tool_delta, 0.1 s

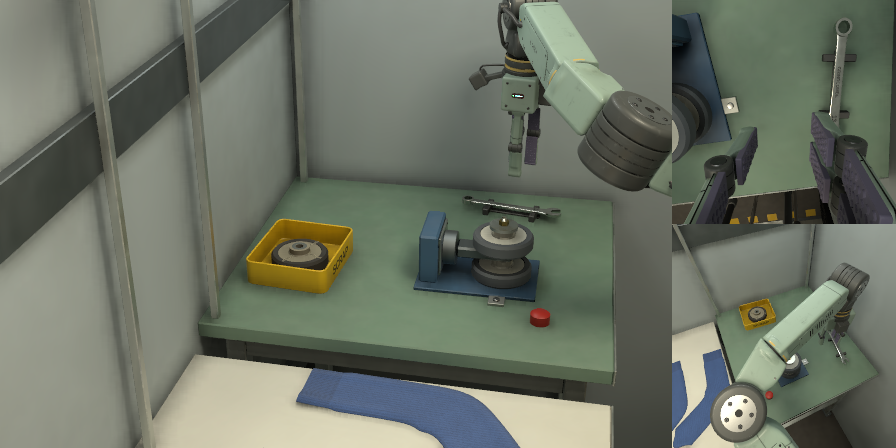R 277 629 1445, 0 100 0, 38 0 92, 44. Camera 766, -1 45 89, 100 3 0

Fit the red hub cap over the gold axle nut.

R479448501500499500500
